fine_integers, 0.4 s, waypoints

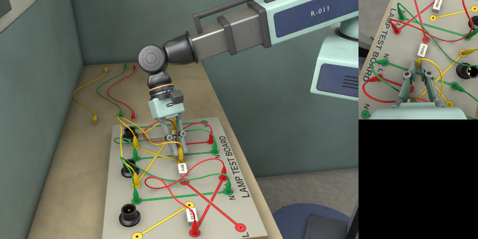R 414 390 33, -46 34 -82, 60 80 0, 11. Base. Camera 119 967 528, 38 -76 -53, -90 -44 -2
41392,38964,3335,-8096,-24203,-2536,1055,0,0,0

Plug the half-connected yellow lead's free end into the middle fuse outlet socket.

41406,38931,1851,-8108,-24236,-2502,0,1,1,-1
